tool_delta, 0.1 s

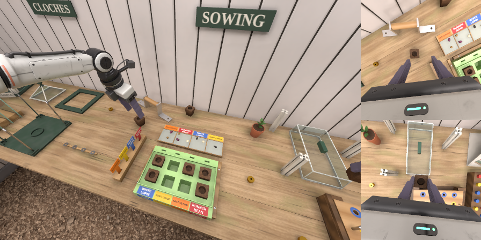R 542 395 178, 12 96 26, 92 -1 -39, 43. L -206 431 471, 14 97 19, 81 0 -59, 72. Base. Head 0 46. Camera 561, 0 72 70, 100 0 0

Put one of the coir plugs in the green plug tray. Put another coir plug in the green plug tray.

R482436496501499499495 L512471534500504505500 B500500500
